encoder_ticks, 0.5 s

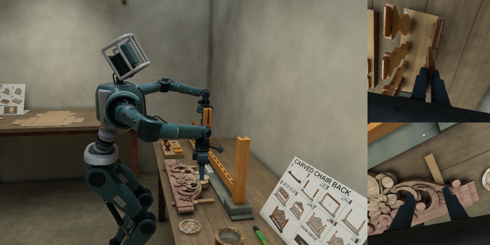R joints 91 75 -105 110 -95 77 47, 400 -370 840, 1 0 -100, -20 -98 0, 50. L joints 100 35 -118 52 -70 78 -78, 604 349 890, 0 1 -100, 100 -2 0, 9. Torso joints 344. Base. Camera 84 -1513 1419, 19 95 -27, 98 -19 2
3088,2902,855,3301,972,2922,2582,50,3183,2448,708,2638,1249,2936,1158,9,344,0,0,2048

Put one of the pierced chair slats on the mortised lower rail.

3087,2902,855,3301,971,2921,2581,50,3320,2463,699,2688,1278,3045,1183,0,344,0,0,2048
